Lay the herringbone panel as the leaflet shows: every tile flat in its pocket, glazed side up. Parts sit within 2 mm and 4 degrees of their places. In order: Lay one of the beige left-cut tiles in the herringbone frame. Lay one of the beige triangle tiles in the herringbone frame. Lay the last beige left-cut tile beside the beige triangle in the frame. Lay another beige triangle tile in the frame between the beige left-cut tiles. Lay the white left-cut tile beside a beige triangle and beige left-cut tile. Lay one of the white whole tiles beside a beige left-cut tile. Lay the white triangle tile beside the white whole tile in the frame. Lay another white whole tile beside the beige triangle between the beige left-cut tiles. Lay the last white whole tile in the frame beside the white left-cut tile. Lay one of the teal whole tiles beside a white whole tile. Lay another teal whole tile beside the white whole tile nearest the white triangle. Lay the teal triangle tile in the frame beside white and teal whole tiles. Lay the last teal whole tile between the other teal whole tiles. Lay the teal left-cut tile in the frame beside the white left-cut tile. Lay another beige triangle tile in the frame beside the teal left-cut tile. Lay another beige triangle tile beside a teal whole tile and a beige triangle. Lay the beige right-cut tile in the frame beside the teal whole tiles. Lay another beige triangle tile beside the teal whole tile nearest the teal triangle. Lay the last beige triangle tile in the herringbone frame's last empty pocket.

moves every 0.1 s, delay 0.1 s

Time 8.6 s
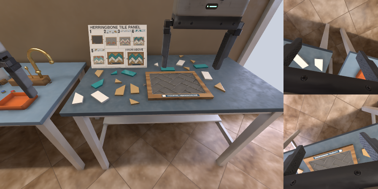C540 R532530312500600500400500507110e593486275 L420546300501600502401501488110e384494238 E505540

L487512488500494498500e491517485
L489513489499495497500
L492515489499496497500e492521489
L496517490499497497500e492523491
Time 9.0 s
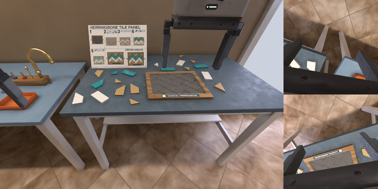C540 R532530312500600500400500507110e593486275 L415551296505600502402505480110e380502231 E505540

L500517491499498497500e492525494
L503517492499499496500e493525496
L506517494499500496500e495524501
L509517495499502497500e496522504
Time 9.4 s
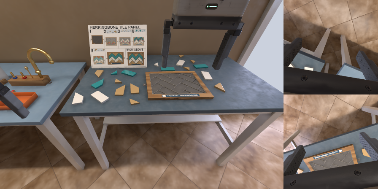C540 R532530312500600500400500507110e593486275 L416559292511599501403511478110e376514228 E505540

L511516496499503498500e496522506
L513514497499504499500e497520510
L515513498499504499500e497520512
L515512499499505500500e498516513
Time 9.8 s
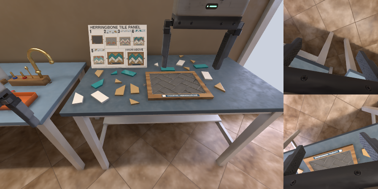C540 R532530312500600500400500507110e593486275 L421565291513599499402512482110e375521230 E505540

L514509499500506501500e499512514
L514508499500506501500e499509514
L514507500500506501500e500508514
L512506500501506502500e501506515
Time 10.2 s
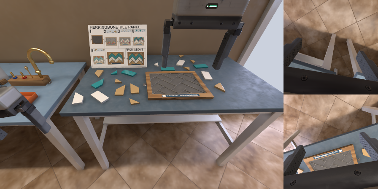C540 R532530312500600500400500507110e593486275 L427569290511599498401511491110e375527238 E505540

L511505500501506503500e502505514
L509503500501506503500e502502514
L508502500501505503500e502501512
Re501499499 L506502500501504504500e502499511
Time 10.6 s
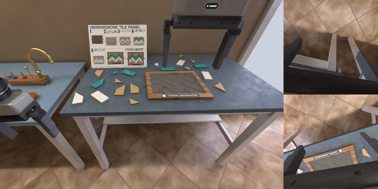C540 R532530312500600500400500507110e593486275 L431571290507600499400507500110e375529243 E505540

L505502500501504504500e502499510
Re500500499 L504501501501504503500e502497508
L503501500500503502500
L502500500501502502500
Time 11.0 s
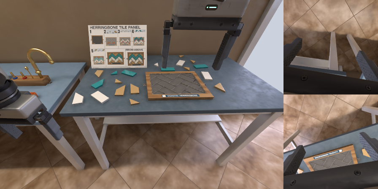C540 R532530312500600500400500507110e593486275 L433571290502600499400502505110e376528246 E505540

hold
L501500500500501501500
hold
L500500500
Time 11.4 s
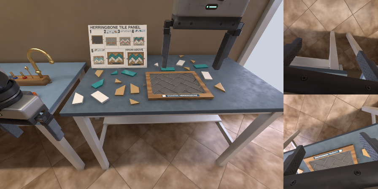C540 R532530312500600500400500507110e593486275 L434571290500600500400500507110e376528248 E505540

hold
hold
hold
B502500496
B505500489
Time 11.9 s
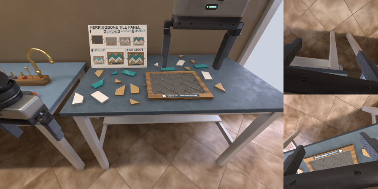C540 R532530312500600500400500507110e593486275 L434571290500600500400500507110e376528248 E505540

B509500479
L501500501 B513500469
R501500500 B517499459
B520499451
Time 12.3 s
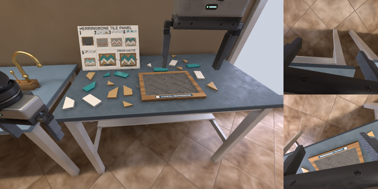C540 R532530312500600500400500507110e593486275 L434571291500600500400500507110e377528248 E505540

B524499443
B527499437
L500500501 B529498431
L501500501 B531497426
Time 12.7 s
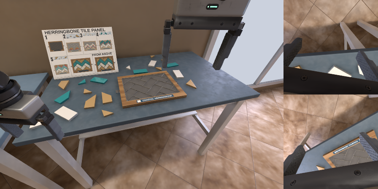C540 R532530312500600500400500507110e593486274 L434571291500600500400500507110e377528248 E505540

R501500500 B533497421
B534498419
B534498417
B534497417
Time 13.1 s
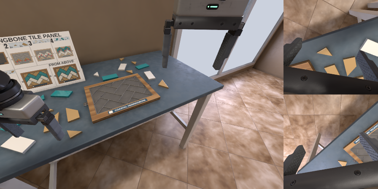C540 R532530312500600500400500507110e593486274 L434571291500600500400500507110e377528249 E505540

R501500499 B534497418
B533497420
R500500500 B532498423
B530498428
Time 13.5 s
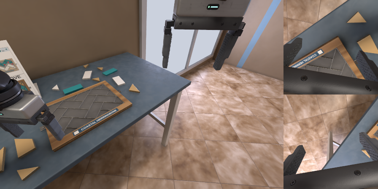C540 R532530312500600500400500507110e591486275 L434571291500600499400500507110e376528243 E505540

B528499433
B525499439
B522499447
B519499455
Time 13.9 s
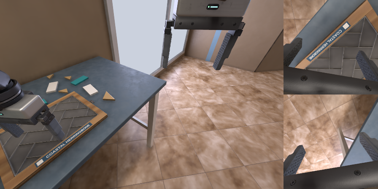C540 R532530312500600500400500507110e593486274 L434571291500600499400500507110e376528248 E505540

B516499464
R499500500 L499500499 B511500473
B507500483
R498499499
